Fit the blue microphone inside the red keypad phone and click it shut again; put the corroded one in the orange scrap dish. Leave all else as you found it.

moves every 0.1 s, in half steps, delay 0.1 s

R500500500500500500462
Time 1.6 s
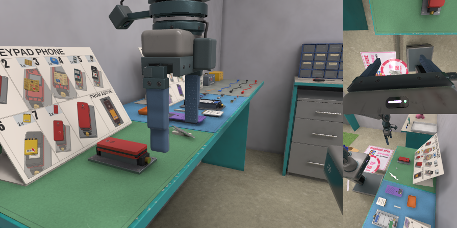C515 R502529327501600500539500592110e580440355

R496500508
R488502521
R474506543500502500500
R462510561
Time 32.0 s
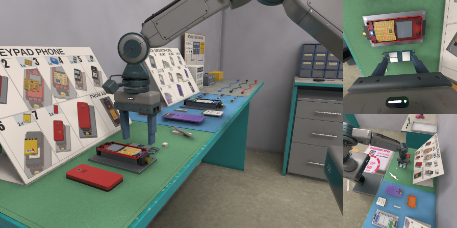C515 R479559394500600500411500546069e558462392

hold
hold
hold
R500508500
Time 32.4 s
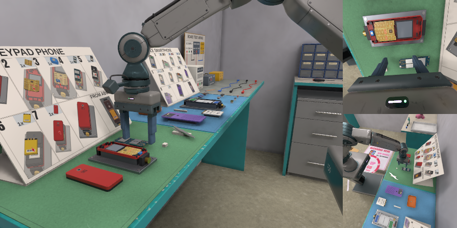C515 R479559394500600500411500546069e558462392

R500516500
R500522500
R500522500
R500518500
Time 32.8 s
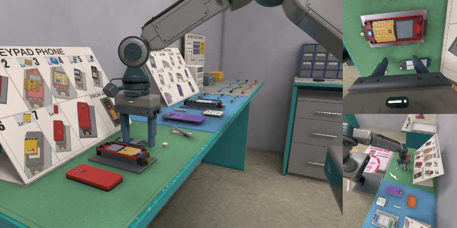C515 R479561394500600500411500546069e558463392

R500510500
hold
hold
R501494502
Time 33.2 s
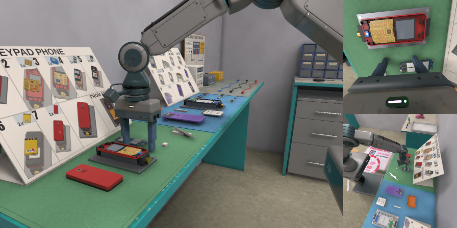C515 R479564394500600500411500546069e557464393

R499488503
R492478510
R484474523500498500500
R472480541500496500500
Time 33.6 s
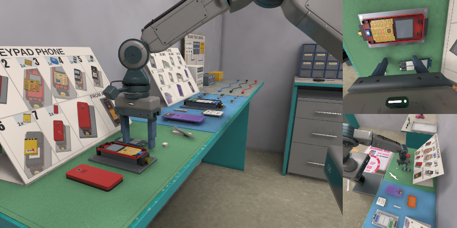C515 R478562395500600500411500546069e557463393

R464490554500494500500
R466498550
R476500536500498500500
R488500518
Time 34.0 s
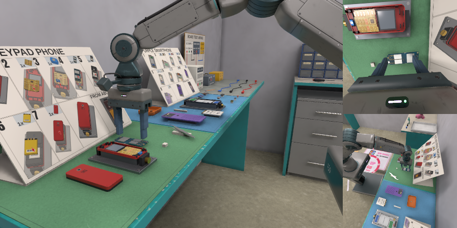C515 R472559404500600500410500543069e554469396

hold
hold
hold
hold
R500508500
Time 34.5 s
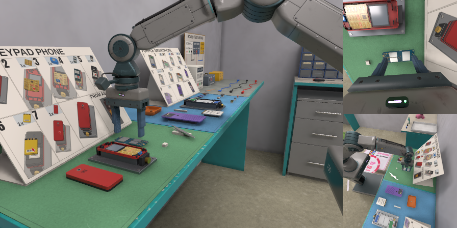C515 R471559407500600500410500543069e553471397

R500516500
R500522500
R500520500
R500516500
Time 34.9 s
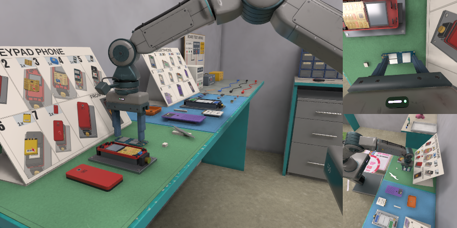C515 R471562407500600500410500543069e552472397

R500510500
hold
hold
R500500500500500500497
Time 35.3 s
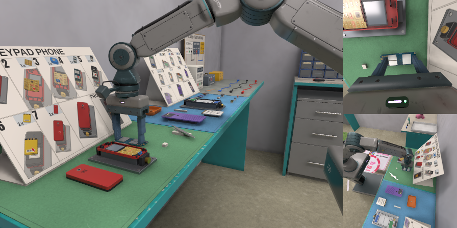C515 R470564407500600500410500543069e552472398

hold
R500502500500500500497
hold
R500502500500500500497
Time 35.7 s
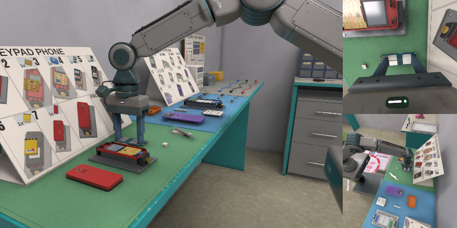C515 R470564406500600500410500543063e552472397

hold
hold
R500502500500500500496
R500502500500500500509
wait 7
R500496500
R500486500
R500466500
R501448494
R501438470500502500500
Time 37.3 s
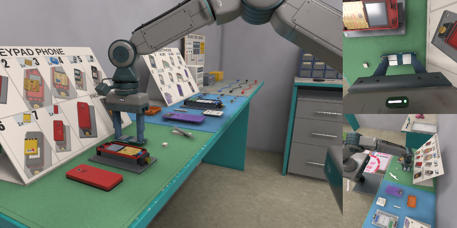C515 R470561406500600500410500543064e553471397

R501442438
R501462410500504500500
R502486397e501480463
R503504398499504498500
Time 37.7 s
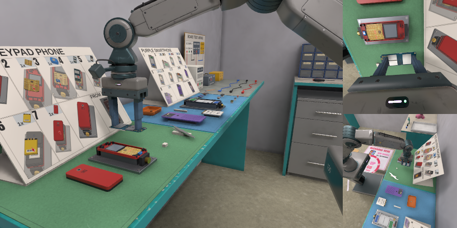C515 R471550396500600500410500544064e555465391

R501512410
R500522440
R500528471
R501522494
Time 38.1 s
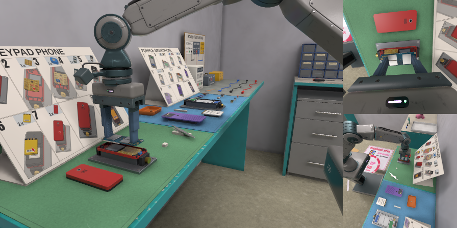C515 R471552378500600500411500546064e553464385

hold
hold
hold
hold
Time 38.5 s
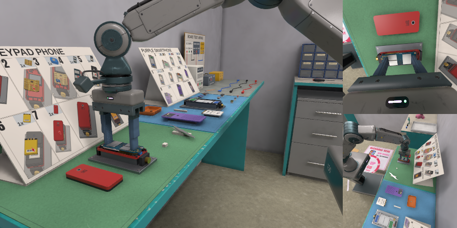C515 R471555377500600500411501546064e553465385

R500502500
hold
R500504500
R500504500
R500504500
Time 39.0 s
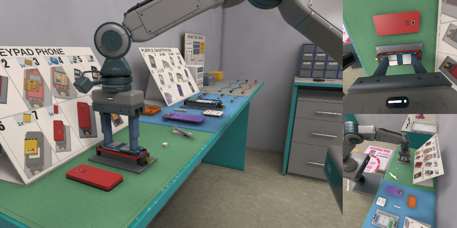C515 R471556377500600500411501546064e553465385

R500504500
R501504502
R501506502
R500506500500500500500
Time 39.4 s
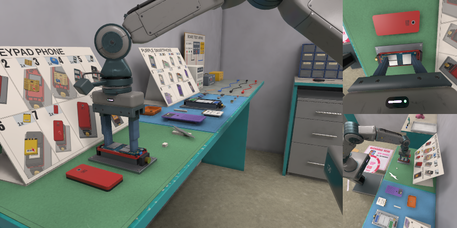C515 R471556377500600500411500546064e552465385

R500500500
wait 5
R500500500500500500510
R500500500500500500506
hold
hold
hold
hold
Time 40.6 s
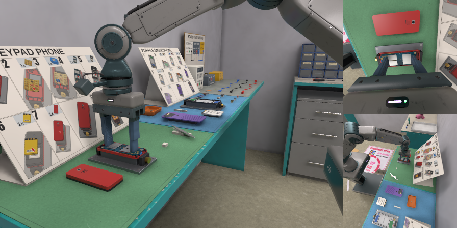C515 R471556377500600500411500546066e552465385

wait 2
R499484498500510500500
R495470493500524500500
R490466478500546500500
R483476465500566500490
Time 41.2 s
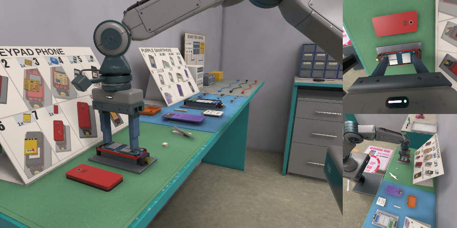C515 R471554377500600500415500552070e553464384

R479488459500576500500
R478494462500578500500
R479498463498578501500
R482500464498578501500
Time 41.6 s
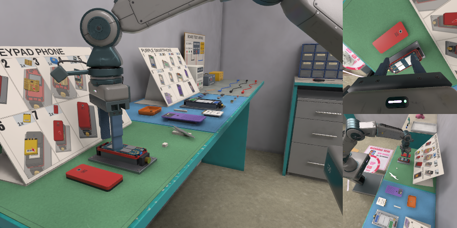C515 R467550369500600500450500587060e550465376

R482502464500578500500
R481506462500578500500
R479516463500578500500
R483526468500576500500
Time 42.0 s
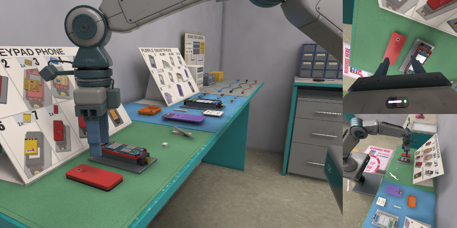C515 R463551362500600500503500600060e547467368

R489534481500558500500
R496534491500538500500
R500522500500518500500
hold
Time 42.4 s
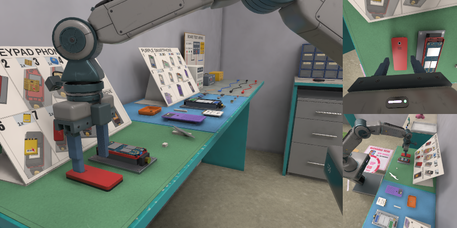C515 R460557357500600500543500590060e544471363

hold
hold
hold
R500514500
R500528500
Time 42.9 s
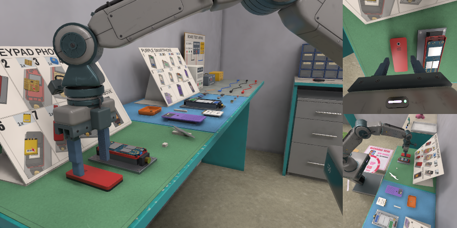C515 R460558357500600500546500589060e544472363

R500536500
R500530500
hold
R500506500
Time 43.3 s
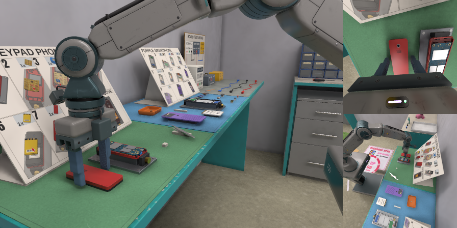C515 R460564357500600500546500589060e543474363

hold
hold
R500500500500500500460
R500500500500500500460
R500500500500500500460
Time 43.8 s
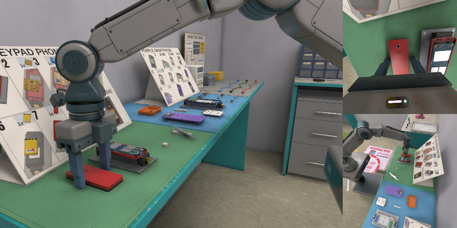C515 R460565357500600500546500589057e542474363

R500500500500500500490
R500500500500500500490
R500500500500500500490
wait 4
R500494500
R500486500
R500468500
R502454503
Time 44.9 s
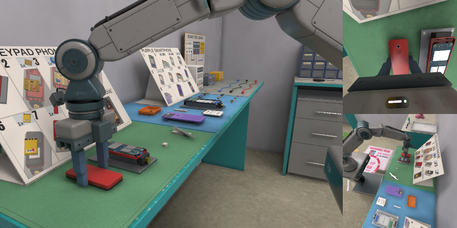C515 R460564357500600500546500589046e543474363

R510440518
R519436535
R532452560
R541478576
